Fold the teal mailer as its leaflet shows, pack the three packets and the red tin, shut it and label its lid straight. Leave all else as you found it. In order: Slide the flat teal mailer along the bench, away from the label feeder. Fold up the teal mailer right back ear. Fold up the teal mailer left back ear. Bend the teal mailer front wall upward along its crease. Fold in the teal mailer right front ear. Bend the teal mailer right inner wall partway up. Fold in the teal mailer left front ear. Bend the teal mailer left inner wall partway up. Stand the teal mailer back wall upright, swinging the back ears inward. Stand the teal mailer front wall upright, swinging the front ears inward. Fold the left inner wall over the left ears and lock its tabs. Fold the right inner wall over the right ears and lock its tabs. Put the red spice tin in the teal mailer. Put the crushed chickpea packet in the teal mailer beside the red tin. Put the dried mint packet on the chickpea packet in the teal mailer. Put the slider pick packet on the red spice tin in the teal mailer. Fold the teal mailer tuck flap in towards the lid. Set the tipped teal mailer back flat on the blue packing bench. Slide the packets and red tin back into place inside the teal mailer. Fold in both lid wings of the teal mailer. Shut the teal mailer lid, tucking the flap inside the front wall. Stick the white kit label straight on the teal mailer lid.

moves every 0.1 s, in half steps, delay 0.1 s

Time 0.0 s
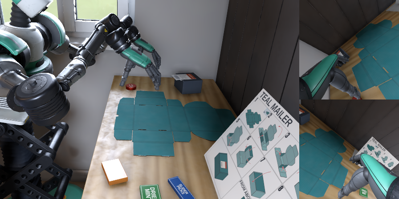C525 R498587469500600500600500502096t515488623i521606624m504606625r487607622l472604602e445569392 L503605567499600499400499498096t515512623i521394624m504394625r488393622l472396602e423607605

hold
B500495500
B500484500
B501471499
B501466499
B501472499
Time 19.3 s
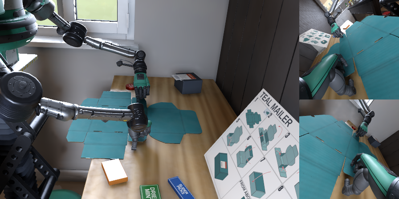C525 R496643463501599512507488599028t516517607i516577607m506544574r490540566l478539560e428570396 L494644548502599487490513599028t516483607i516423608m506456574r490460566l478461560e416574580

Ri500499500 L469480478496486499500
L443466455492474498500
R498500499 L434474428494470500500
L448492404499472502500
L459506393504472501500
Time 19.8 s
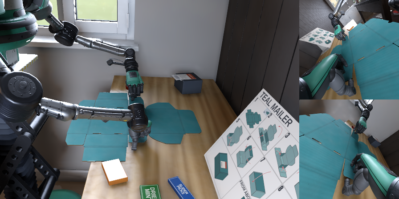C525 R496643463501599512507488599027t516517607i516576607m506544574r490540566l478539560e428570396 L486640539504599485476515596028t516483607i516424608m506456574r490460566l478461560e402575588

L468512398504474501500
L476526415499484502500t502496499e490518484
R491506529t503505498 L488536438496492501500t504491498
R490510553503500503500t505507498i500501500 L497530455t506486496
R491508570506502502500t507508497 Lt505485494
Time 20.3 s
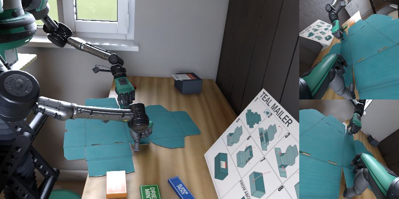C525 R498642459502599511507488599032t511512608i516576607m506544574r490540566l478539560e428569394 L478643523506599490459511590039t513494610i516424608m506456574r490460566l478461560e397578587

R506488550509506499500 L504508499t502494497
R501470546518508497500t502502499 Lt500499499
R500454540524516497500 L497502503500500500500t499501500
R501448538526522496500t500499500 Lt499502501
R504450541527524494500t499498501e477508480 Lt499503501
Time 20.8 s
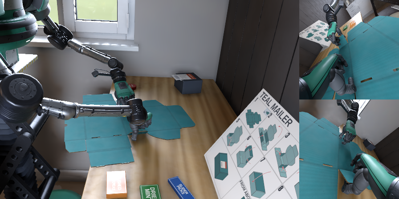C525 R497638473503597523513477596025t518520605i516577607m506544574r490540566l478539560e427572397 L478645519506599489458513590023t517478605i516424608m506456574r490460566l478461560e397579585

R504462547525524493500 Lt499503501
R504476556525524493500t499499500 Lt500503501
R502490561523526492500r500499499 Lt500503501
R503504559518528495500t502503498 L499508502
R503514551514532496500t503505497
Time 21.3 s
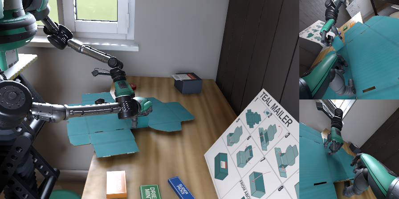C525 R499629485516590541530456584031t514514608i516577607m506544574r490541567l478539560e421576396 L479644519506599489458512590027t515482606i516424608m506456574r490460566l478461560e397579586

R504524543507534498500t504504497 Lt501501500
R502530534502534499500t505505497e500506513
R502528528502530501500m500498499e484524526 Lt502500500
R501530525502528501500t505502498e454552549
R499530516499522502500t505501499e449550549
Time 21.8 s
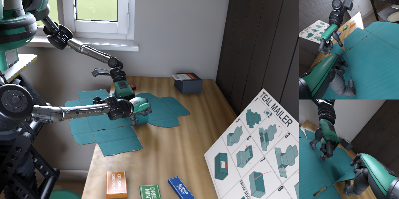C525 R501634494529587540550450571027t514519606i516577607m506545574r490540565l478539560e419581400 L478644519506599489458512590028t516484607i516424608m506456574r490460566l478461560e397579586

R498526508m501498500e470530530
R497500495495502503500t503499500r500500502e489506501
R497468476492496506500e500488473
R501446456491490508500t502498500e511470451 Lt499500500
R502438438488488511500t500499499
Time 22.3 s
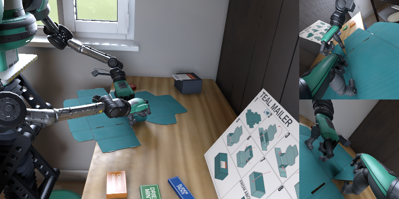C525 R500634494531588535557453568026t518519606i516577607m507543574r490540566l478539560e413586403 L478644519506599489458512590027t518483606i516424608m506456574r490460566l478461560e397579586

R485452426486486512500t499499500m499501500 L504490514498504499500t498500500
R461460421486486510500t497499500r500500499 L512464537498508499500
R446478444484482510500 L522454563496514499500
R440496484479480513500t498499500 L526468585494520498500
R455506509482484511500 L521486573494518498500
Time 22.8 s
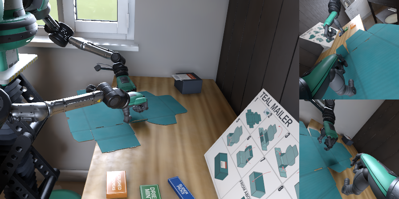C525 R494623477519594528551466579026t517518606i516577607m506543574r490540566l478539560e413575386 L481639525506599488463514592028t516483606i516424608m506456574r490460566l478461560e398576589

R478506510 L512496537
hold
L501500498
hold
hold
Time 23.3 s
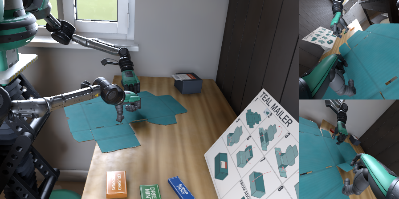C525 R488624478513597522547475585027t516518606i516577607m506543574r490540566l478539560e414574386 L484637535505599485471516594028t516483606i516424608m506456574r490460566l478461560e400574590

R478504512490492505500 L515500540500510500500
R457514524480484511500 L534504573500520500500
R459536540483484509500 L556528569502526501500
R475558549490490505500 L563550540508528502500
R487572548495496503500 L546538514508520502500
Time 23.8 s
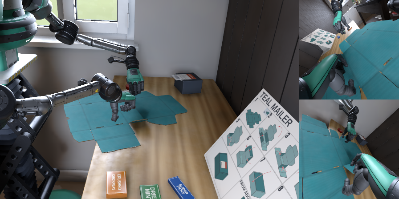C525 R481627482507599513541485590027t516518606i516577607m506543574r490540566l478539560e416575388 L489639546504599484482516597028t516483606i516424608m506456574r490460566l478461560e408574586

R495572543
R498558529 L500500500
R498540514 L496500499
R499520504 L500498481
R500508500 L502494461496498499500
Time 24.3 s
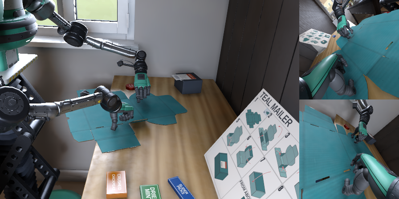C525 R479643491505599511539488591027t516518606i516577607m506543574r490540566l478539560e417581399 L495644547501599487490513599028t516483606i516424608m506456574r490460566l478461560e417573580

L501484454490496499500
L502474461482492497500
L504458466476486495500
Rt500499501 L504450466472480496500
L506450460472476496500
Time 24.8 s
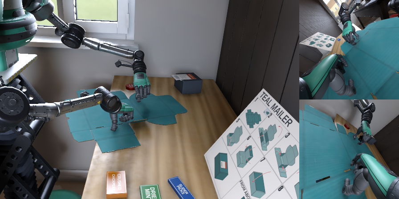C525 R480643491506599511539488591027t516518606i516577607m506543574r490540566l478539560e417581399 L495639537505597477485524596028t516483606i516424608m506456574r490460566l478461560e414576580

Rt500499501 L506462452475476494500
L506478445477476493500
Rt500499500 L506492445477476493500
L507506450481472492500e464526487
L505516456487468494500e462524486
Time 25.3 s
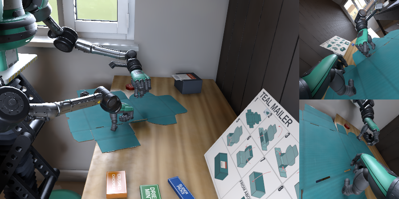C525 R480643491506599510539488591027t516518606i516577607m506543574r490540566l478539560e417581399 L497630524517589458467545583027t516483606i516424608m506456574r490460566l478461560e405581579

Rt500498500 L507524464495466496500
L507530471498466499500
L507534477500468500500
L507534485502472501500
L505520491502482501500
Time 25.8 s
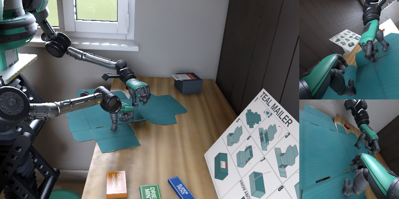C525 R480643491506599511539488591027t516517606i516577607m506543574r490540566l478539560e417581399 L499636515531587461446550568027t516483606i516424608m506456574r490460566l478461560e397587575

L502504501502494501500
L499474516503504503500
Rt499499501 L498448535506508506500
L499438552510510509500
R499500498 L495446565514514510500
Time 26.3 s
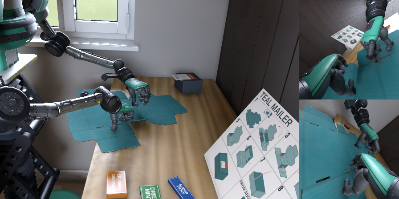C525 R480643491506599511539488591027t516517606i516577607m506543574r490540566l478539560e417581399 L500634518531588465442547567027t516483606i516424608m506456574r490460566l478461560e396585579

R500462494 L475456574514516510500
R502416488 L457466573512514510500
R500390473t501500499 L464478548508508507500
R497398461 L482492518503504503500
R499438470
